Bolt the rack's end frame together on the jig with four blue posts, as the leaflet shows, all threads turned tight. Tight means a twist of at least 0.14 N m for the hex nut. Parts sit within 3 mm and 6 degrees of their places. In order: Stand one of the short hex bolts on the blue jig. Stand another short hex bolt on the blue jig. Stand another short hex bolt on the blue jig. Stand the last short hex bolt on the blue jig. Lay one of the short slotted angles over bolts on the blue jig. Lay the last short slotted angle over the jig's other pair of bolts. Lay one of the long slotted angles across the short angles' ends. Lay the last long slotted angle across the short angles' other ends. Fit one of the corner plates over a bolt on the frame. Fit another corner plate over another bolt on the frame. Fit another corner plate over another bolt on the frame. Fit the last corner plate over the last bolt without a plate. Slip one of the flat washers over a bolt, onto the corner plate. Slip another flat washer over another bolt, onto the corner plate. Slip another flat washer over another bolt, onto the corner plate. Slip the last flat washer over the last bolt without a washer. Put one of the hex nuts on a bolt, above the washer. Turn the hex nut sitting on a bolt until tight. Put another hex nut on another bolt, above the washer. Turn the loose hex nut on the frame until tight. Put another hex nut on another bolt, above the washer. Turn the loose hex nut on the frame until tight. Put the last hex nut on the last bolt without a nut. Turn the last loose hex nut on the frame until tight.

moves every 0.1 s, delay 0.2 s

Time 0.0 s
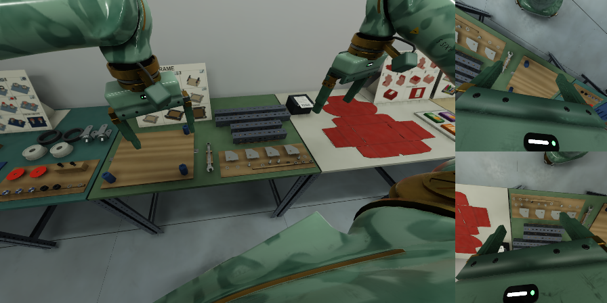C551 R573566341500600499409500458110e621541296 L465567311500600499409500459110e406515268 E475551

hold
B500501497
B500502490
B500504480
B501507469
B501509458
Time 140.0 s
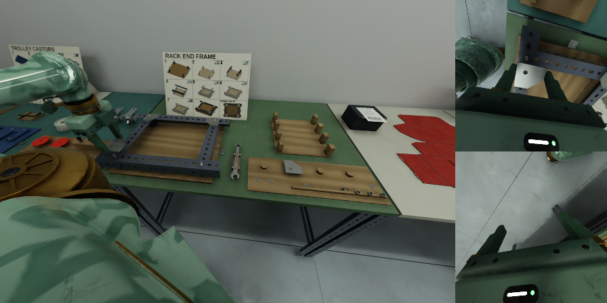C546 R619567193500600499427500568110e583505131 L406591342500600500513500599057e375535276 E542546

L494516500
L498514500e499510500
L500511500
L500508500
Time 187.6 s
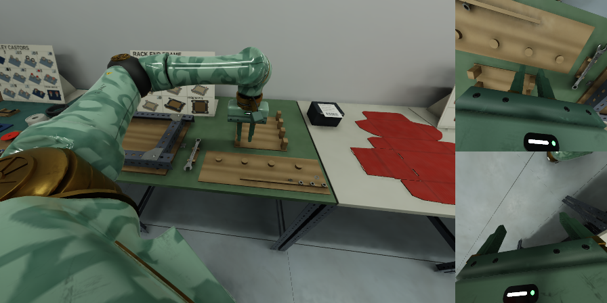C546 R620567193500600499427501568110e583505131 L517590345499600500401499512024e445538346 E542546

L555499483
L555499483
L556499482
L555499482
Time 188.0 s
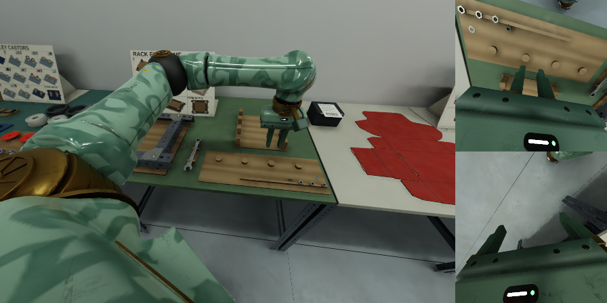C546 R620567193500600499427501568110e583505131 L540590337499600500401499512024e468536344 E542546

L555499483
L553500483
L545510486
L534521489
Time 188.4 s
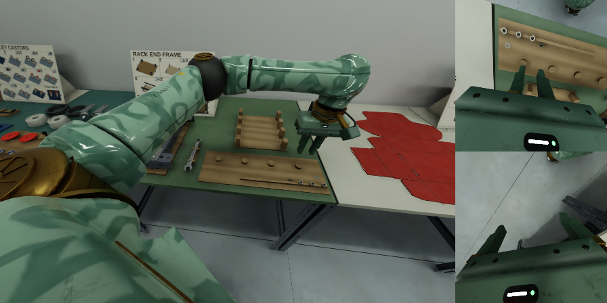C546 R620567193500600499427501568110e583505131 L563590330499600500401499512024e491536335 E542546

L519530495
L507532499
L500529502
L499522501
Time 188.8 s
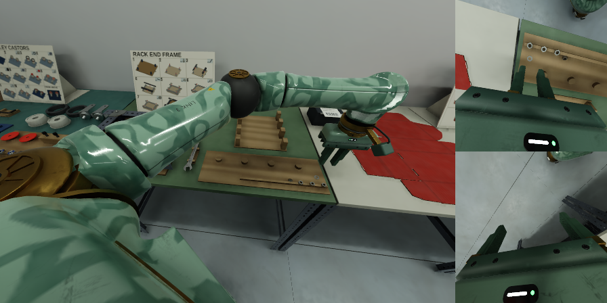C546 R619567193500600499427500568110e583505131 L577598325499600500401499512024e505541325 E542546

L499512501
hold
hold
hold
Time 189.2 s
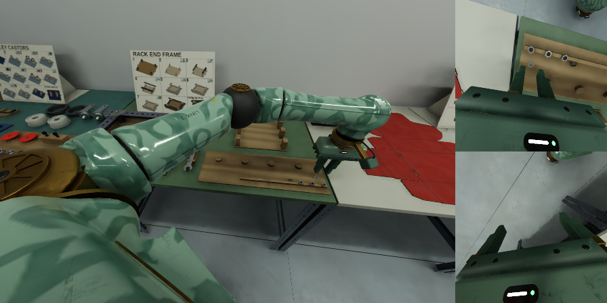C546 R620567193500600499427500568110e583505131 L578607325500600500401500512024e505547325 E542546

hold
L500506500
L500514500
L500518500
L500517500
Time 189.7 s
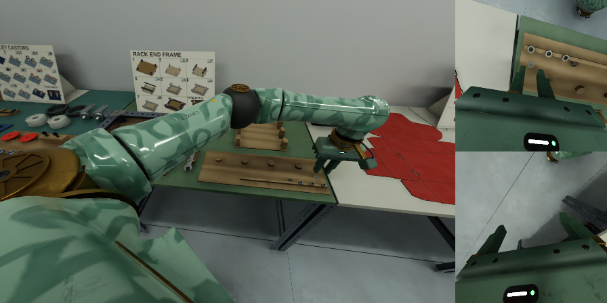C546 R620567193500600499427500568110e583505131 L578608325500600500401500512024e505547325 E542546

L500514500
L500509500
L500505500
hold
